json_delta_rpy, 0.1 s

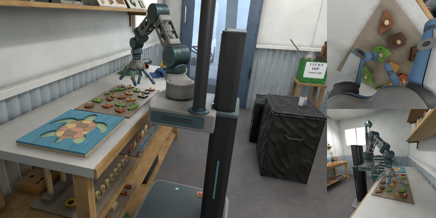R 442 -376 872, 0 0 -100, 7 100 0, 27, tips 0 -23 157, 124 0 138, 0 23 157, -124 0 138. Base. Camera -183 1101 1309, 26 -89 -36, -96 -29 3

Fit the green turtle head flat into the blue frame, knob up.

{"arm": {"position": {"x": 0.1, "y": -0.3, "z": -1.4}}}
